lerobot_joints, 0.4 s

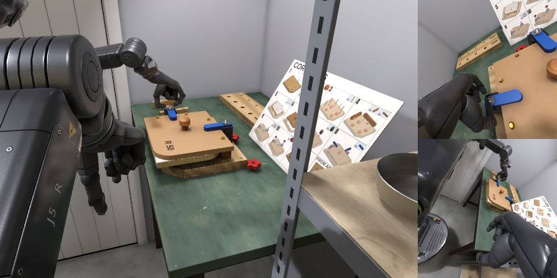R joints 117 74 -58 137 132 -81 5, 241 -180 224, 0 0 -100, 34 94 0, 35, tips 15 12 124, 15 81 125, 6 43 75, -10 40 67, -21 39 59. L joints 121 87 -99 120 73 -76 49, 442 409 100, -1 -3 -100, -97 -25 2, 17, tips 17 -24 107, 17 -70 108, 6 -44 68, -10 -40 59, -21 -40 54. Torso joints 207. Base. Camera 271 -555 492, 28 84 -47, 95 -31 1
{"right_j1.pos": 117.0, "right_j2.pos": 74.3, "right_j3.pos": -57.5, "right_j4.pos": 136.8, "right_j5.pos": 131.8, "right_j6.pos": -80.9, "right_j7.pos": 5.0, "right_grip.pos": 36, "right_thumb_x.pos": 14.6, "right_thumb_y.pos": 12.5, "right_thumb_z.pos": 124.3, "right_index_x.pos": 15.0, "right_index_y.pos": 81.2, "right_index_z.pos": 125.3, "right_middle_x.pos": 5.9, "right_middle_y.pos": 43.5, "right_middle_z.pos": 74.5, "right_ring_x.pos": -9.8, "right_ring_y.pos": 40.2, "right_ring_z.pos": 66.6, "right_little_x.pos": -21.4, "right_little_y.pos": 38.6, "right_little_z.pos": 59.4, "left_j1.pos": 120.8, "left_j2.pos": 87.1, "left_j3.pos": -98.9, "left_j4.pos": 119.7, "left_j5.pos": 72.6, "left_j6.pos": -76.4, "left_j7.pos": 48.9, "left_grip.pos": 18, "left_thumb_x.pos": 16.8, "left_thumb_y.pos": -24.4, "left_thumb_z.pos": 107.0, "left_index_x.pos": 17.0, "left_index_y.pos": -69.7, "left_index_z.pos": 107.5, "left_middle_x.pos": 6.2, "left_middle_y.pos": -43.6, "left_middle_z.pos": 68.2, "left_ring_x.pos": -9.6, "left_ring_y.pos": -40.1, "left_ring_z.pos": 59.5, "left_little_x.pos": -21.1, "left_little_y.pos": -39.7, "left_little_z.pos": 53.9, "t1.pos": 206.5, "forward.pos": 0.0, "left.pos": 0.0, "turn_left.pos": 0.0}

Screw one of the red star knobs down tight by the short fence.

{"right_j1.pos": 117.0, "right_j2.pos": 74.3, "right_j3.pos": -57.6, "right_j4.pos": 136.8, "right_j5.pos": 131.8, "right_j6.pos": -80.9, "right_j7.pos": 5.0, "right_grip.pos": 36, "right_thumb_x.pos": 14.8, "right_thumb_y.pos": 12.4, "right_thumb_z.pos": 124.3, "right_index_x.pos": 15.0, "right_index_y.pos": 81.2, "right_index_z.pos": 125.2, "right_middle_x.pos": 5.9, "right_middle_y.pos": 43.5, "right_middle_z.pos": 74.6, "right_ring_x.pos": -9.8, "right_ring_y.pos": 40.6, "right_ring_z.pos": 66.4, "right_little_x.pos": -20.8, "right_little_y.pos": 37.9, "right_little_z.pos": 59.5, "left_j1.pos": 122.8, "left_j2.pos": 85.7, "left_j3.pos": -95.7, "left_j4.pos": 118.1, "left_j5.pos": 75.8, "left_j6.pos": -80.7, "left_j7.pos": 47.5, "left_grip.pos": 20, "left_thumb_x.pos": 16.5, "left_thumb_y.pos": -22.5, "left_thumb_z.pos": 106.5, "left_index_x.pos": 16.7, "left_index_y.pos": -71.0, "left_index_z.pos": 107.4, "left_middle_x.pos": 6.2, "left_middle_y.pos": -43.6, "left_middle_z.pos": 73.2, "left_ring_x.pos": -9.6, "left_ring_y.pos": -39.9, "left_ring_z.pos": 65.1, "left_little_x.pos": -21.2, "left_little_y.pos": -39.6, "left_little_z.pos": 57.6, "t1.pos": 206.6, "forward.pos": 0.0, "left.pos": -0.1, "turn_left.pos": 0.0}
